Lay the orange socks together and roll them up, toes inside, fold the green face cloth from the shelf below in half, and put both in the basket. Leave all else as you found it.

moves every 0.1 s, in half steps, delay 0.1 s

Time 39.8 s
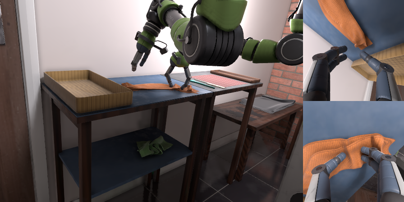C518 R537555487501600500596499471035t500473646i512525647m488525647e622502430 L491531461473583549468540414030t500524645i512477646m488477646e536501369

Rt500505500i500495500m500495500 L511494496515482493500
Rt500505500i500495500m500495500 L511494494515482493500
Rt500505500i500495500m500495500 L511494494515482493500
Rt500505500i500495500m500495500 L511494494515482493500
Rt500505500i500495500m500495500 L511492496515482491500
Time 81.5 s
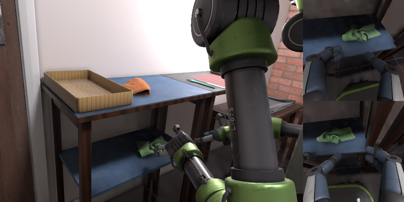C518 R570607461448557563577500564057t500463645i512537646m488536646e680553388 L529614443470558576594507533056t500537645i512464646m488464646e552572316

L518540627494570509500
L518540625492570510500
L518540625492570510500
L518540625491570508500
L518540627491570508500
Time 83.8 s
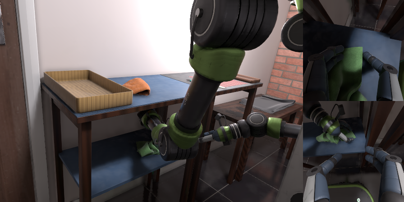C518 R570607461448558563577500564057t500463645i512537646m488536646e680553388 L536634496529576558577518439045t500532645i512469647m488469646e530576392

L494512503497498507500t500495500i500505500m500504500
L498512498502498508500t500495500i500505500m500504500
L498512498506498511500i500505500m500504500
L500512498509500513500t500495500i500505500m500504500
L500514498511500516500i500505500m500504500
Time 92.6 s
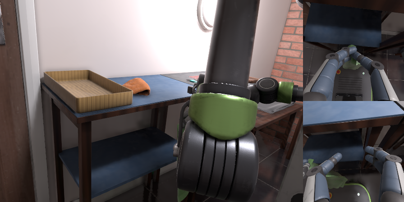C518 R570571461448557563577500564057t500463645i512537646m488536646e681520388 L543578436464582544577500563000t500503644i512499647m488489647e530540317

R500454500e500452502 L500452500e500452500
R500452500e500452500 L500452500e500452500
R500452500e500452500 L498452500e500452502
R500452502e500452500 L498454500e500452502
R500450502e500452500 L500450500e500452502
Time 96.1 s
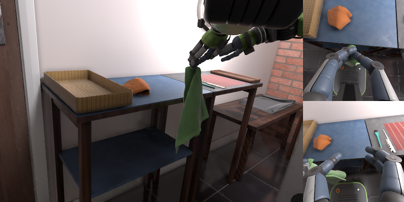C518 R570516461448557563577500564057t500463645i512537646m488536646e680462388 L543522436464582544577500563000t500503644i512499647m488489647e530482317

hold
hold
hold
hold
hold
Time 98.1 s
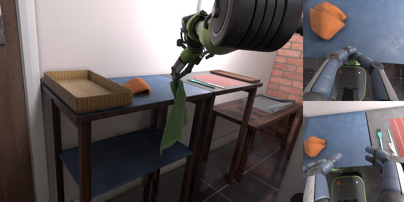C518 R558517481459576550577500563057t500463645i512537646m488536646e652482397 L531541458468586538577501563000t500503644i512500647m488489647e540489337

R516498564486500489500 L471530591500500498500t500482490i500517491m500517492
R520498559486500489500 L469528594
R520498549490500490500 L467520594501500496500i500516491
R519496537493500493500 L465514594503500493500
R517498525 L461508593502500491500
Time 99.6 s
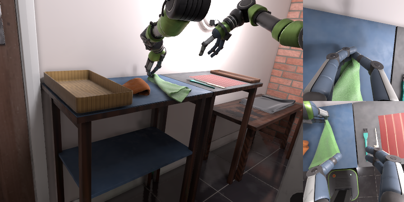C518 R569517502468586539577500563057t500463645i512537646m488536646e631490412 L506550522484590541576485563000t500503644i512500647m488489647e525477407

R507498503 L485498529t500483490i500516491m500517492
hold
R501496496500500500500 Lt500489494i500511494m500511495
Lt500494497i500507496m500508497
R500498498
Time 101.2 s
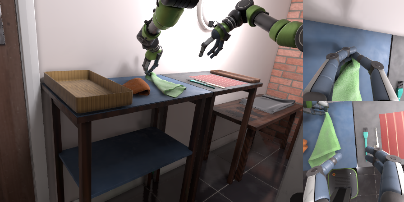C518 R567519502469589534576501565056t500463645i512536646m488536646e630491415 L503550528486590541576483563000t500503644i512500647m488490647e521467418

R418570485461478479500t500508499i500494499m500494499
R417570483461478479500t500499500i500501500m500501500
R417570483461478479500t500498501
R419572481462476481500t500496501
R424568484464478483500i500501500
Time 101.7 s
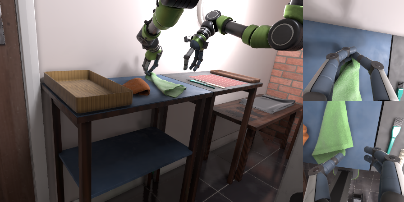C518 R549536499482598502565511576051t500466645i512534646m488534646e619491437 L503550528486590541576483563000t500503644i512500647m488490647e521467418

R447546488473486487500
hold
hold
hold
hold
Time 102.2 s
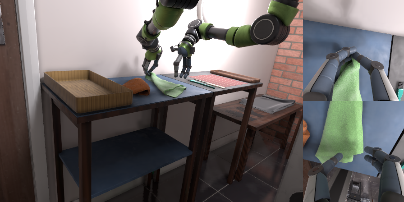C518 R540544497490598485559518578052t500465646i512534646m488534646e609488449 L503550528486590541576483563000t500503644i512500647m488490647e521468418

hold
hold
R500516500498498502500t500505500i500495500m500496500
R500532502495498505500
R500542502493498505500t500505500m500495500
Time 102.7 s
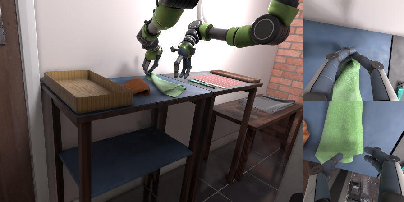C518 R541546497489598485559519579049t500467646i512532646m488533646e609488449 L503550528486590541576483563000t500503644i512500647m488490647e521467418

R500540502493498505500t500505500i500495500m500496500
R500532500t500505500i500495500m500496500
R500526500496498503500t500505500i500495500m500496500
R502518500498498502500t500505500i500495500m500496500
R502512500498498502500t500505500i500495500m500496500
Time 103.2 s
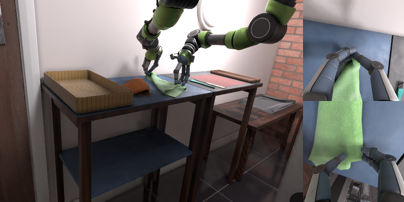C518 R540554497486597480557524579034t500474646i512525646m488527646e607487452 L503550528486590541576483563000t500503644i512500647m488490647e521467418

R502508502t500505500i500496500m500496500
R502506502t500505500i500496501m500496501
R504506501t500505500i500497501m500496501
R504506501t500506500i500497501m500496501
R504506501t500506500i500497501m500496501
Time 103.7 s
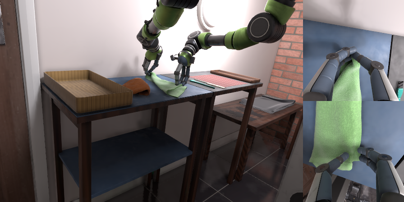C518 R541555498485597480556525579021t500481646i512517646m488520646e607486454 L503550528486590541576483563000t500503644i512500647m488490647e521467418

R504506501t500506500i500497501m500496501
Rt500507499i500497501m500495500
Rt500502499i500496501m500495500
Ri500496501m500495500
Ri500496500m500495500
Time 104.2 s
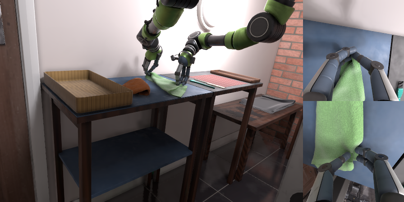C518 R541555499485597480556525579011t500484646i512511646m488513647e607486454 L503550528486590541576483563000t500503644i512500647m488490647e521467418

Ri500496500m500495500
Ri500496500m500495500
Ri500496501m500495500
Ri500495501m500494500
Ri500495500m500494500
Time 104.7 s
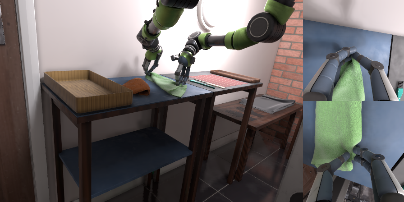C518 R542555499485597480556525579006t500483646i512506647m488506647e607486454 L503550528486590541576483563000t500503644i512500647m488490647e521467418

Rt500502499i500494499m500494499
Rt500511496i500493496m500493496
Rt500519492i500487493m500488493
Rt500524489i500484491m500484491
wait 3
R502462498
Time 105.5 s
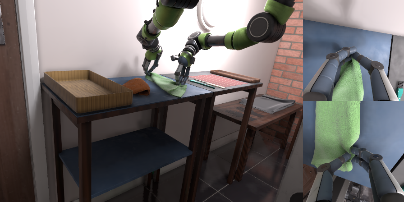C518 R541555499485597479556525579001t500485645i512503646m488503646e607486454 L503550528486590541576483563000t500503644i512500647m488490647e521467418

R502428498
R502430498
R501462496
hold
hold
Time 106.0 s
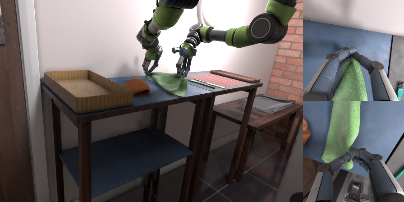C518 R542545499485597480556525579000t500486645i512503646m488503646e608487453 L503550528486590541576483563000t500503644i512500647m488490647e521468418

hold
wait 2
R501498496
hold
R501498496
hold
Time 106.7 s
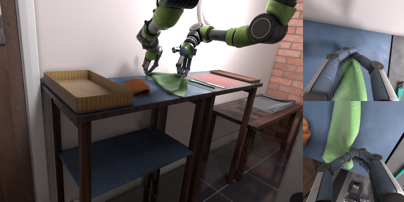C518 R542545499485597480556525579000t500486645i512503646m488503646e608487452 L503550528486590541576483563000t500503644i512500647m488490647e521468418

hold
R499522496491500506500
R499544496486500511500
R499556496486500511500
R500548498
R499530496
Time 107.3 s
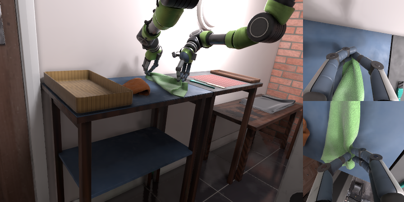C518 R541552498481594473555534577000t500486645i512502646m488503646e607486456 L503550528486590541576483563000t500503644i512500647m488490647e521467418

R499514496
hold
hold
hold
R499504494t500520491i500486493m500485492
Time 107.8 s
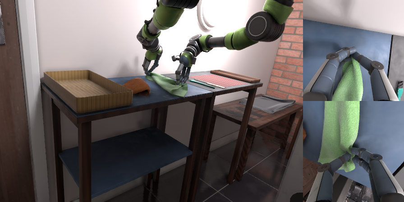C518 R541554498480594472554535577000t500486645i512502646m488503646e607485457 L503550528486590541576483563000t500503644i512500647m488490647e521467418

R498502492t500512495i500495497m500495496
R501500496t500496500i500514501m500513500
R504500501t500485501i500526501m500525501
R509500506t500481501i500528501m500526500
R510498510t500482501i500519500m500518500
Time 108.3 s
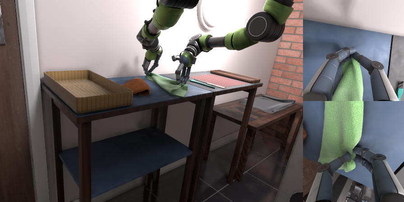C518 R541554498480594472554534576014t500482644i512513646m488513646e607486456 L503550528486590541576483563000t500503644i512500647m488490647e521467418

R513496514t500488500m500512500
R516498517t500492500i500509501m500509501
R518498519t500499500i500508501m500508501
R518498519t500504500
R515498515i500506502m500507502
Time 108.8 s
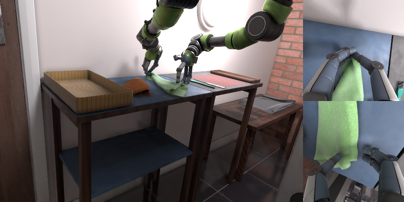C518 R544554502480594472554534577049t500463645i512529646m488529645e607485458 L503550528486590541576483563000t500503644i512500647m488490647e521467418

R513498514t500504501
Rm500505502
Rt500501500
Rm500504501
Rm500504501
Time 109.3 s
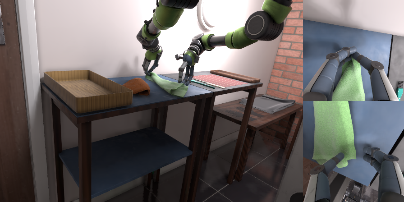C518 R546553504480594472554534577045t500469645i512531647m488531647e607485460 L503550528486590541576483563000t500503644i512500647m488490647e521467418

hold
R502500502504500497500t500498500i500506501m500506501
R507498513518496486500m500507501
R511496524536492475500t500498500i500507500
R508502523549490468500i500505500
R505508513551492468500i500499499m500500499
R501508506540494476500i500496499m500496499
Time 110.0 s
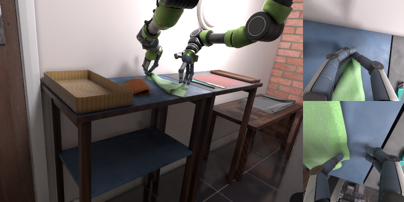C518 R548554508493599489554513583053t500467645i512537647m488537648e607486457 L503550528486590541576483563000t500503644i512500647m488490647e521467418

R503506504528496484500i500496500
R507502513515498491500
R512504522
R518504529m500499500
R518502531
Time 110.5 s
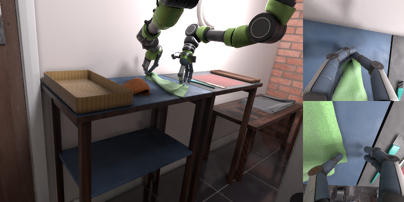C518 R549554512505599509552490585051t500465645i512533647m488533647e606487452 L503550528486590541576483563000t500503644i512500647m488490647e521467418

R514484520500500500500
R504464499498498500500t500502501
R484452458493494505500
R467454425487490509500
R473470432489492506500
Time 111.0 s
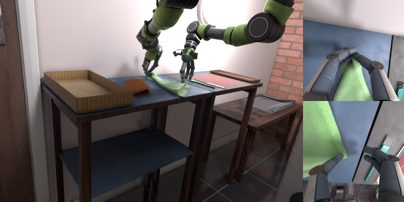C518 R550550514504600507551492586049t500467646i512533647m488533647e607487453 L503550528486590541576483563000t500503644i512500647m488490647e521468418

R485484462
hold
hold
hold
R502520500498492500500t500505500i500495500m500496500
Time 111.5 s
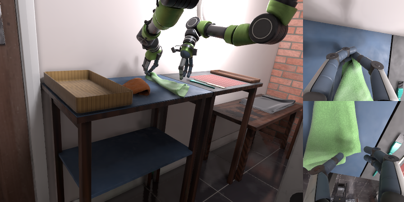C518 R547546505501600502548497588049t500467646i512533647m488533647e607487450 L503550528486590541576483563000t500503644i512500647m488490647e521467418

R502540498498486500500t500506500m500495500
R500548498498486502500t500506500i500494500m500495500
R500542498498488502500t500507500i500494500m500495500
R500530498498490500500t500507500i500494500m500495500
R500518498t500507500i500494500m500495500
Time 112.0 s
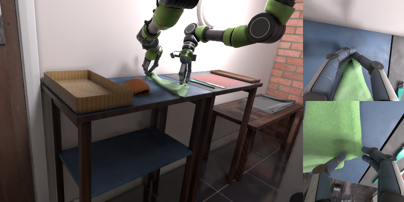C518 R547554505500600501541499591036t500474646i512527647m488528647e606487452 L503550528486590541576483563000t500503644i512500647m488490647e521468418

Rt500506500i500494500m500495500
Rt500506500i500494500m500495500
Rt500500499i500494500m500495500
Rt500499500i500494500m500495500
R504508499i500494500m500495500
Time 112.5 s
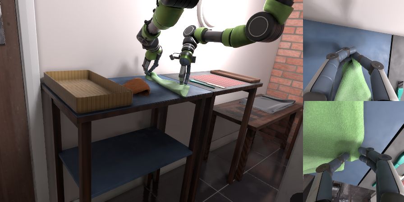C518 R546555505500600500538500592021t500481645i512519647m488520647e605486454 L503550528486590541576483563000t500503644i512500647m488490647e521467418

Ri500494500m500495500
Ri500494500m500495500
Ri500494500m500495500
Ri500494500m500494500
Ri500494500m500494500
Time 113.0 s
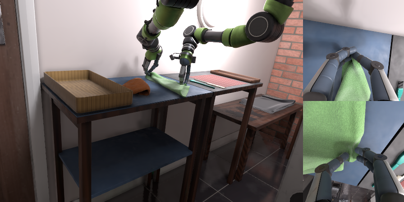C518 R546555505500600500538500592015t500480645i512511647m488513647e605486454 L503550528486590541576483563000t500503644i512500647m488490647e521467418

Ri500493499m500494499
Ri500493499m500494499
Rm500495500
Rm500496500
Rm500496500
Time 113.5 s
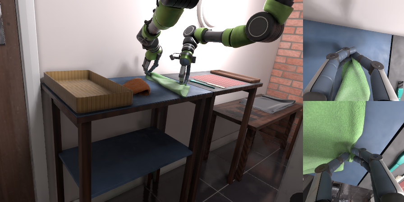C518 R546555505500600500538500592007t500480645i512503647m488505647e605486454 L503550528486590541576483563000t500503644i512500647m488490647e521467418

Rt500503499i500496498m500497499
Rt500512496i500490495m500492496
Rt500519492i500485492m500487493
Rt500520492i500485492m500487493
Ri500485492
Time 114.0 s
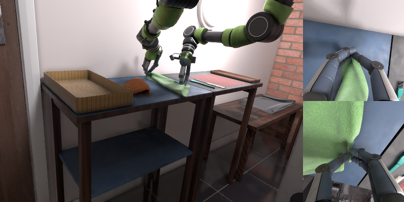C518 R546555505500600500538500592000t500483644i512500646m488500645e605486454 L503550528486590541576483563000t500503644i512500647m488490647e521467418

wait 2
R502504498500500500500
R502482498
R502446498
R502432498
R501450496
R501478496
